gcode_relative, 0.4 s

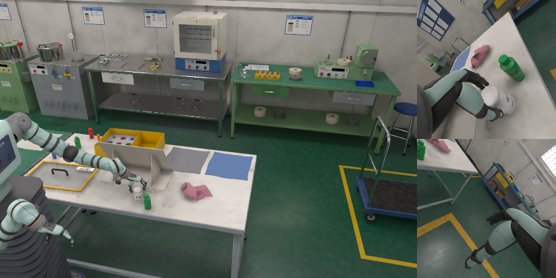R 408 -270 235, 0 0 -100, 100 0 0, 81, tips 13 -10 103, 18 89 104, 3 90 105. L 588 252 82, 1 0 -100, -94 -35 -1, 58, tips 13 -4 104, 18 -75 105, 3 -75 105. Base. Camera 1021 -1142 1232, -2 86 -50, 100 3 1

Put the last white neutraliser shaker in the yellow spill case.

T2 G91 G1 X0.0 Y0.0 Z0.0 A0.0 B0.0 C0.0 S42.3
T2 M100 (thumb) 0.1 -3.7 0.0
T2 M100 (index) 0.0 5.6 0.0
T2 M100 (middle) 0.0 5.4 0.0
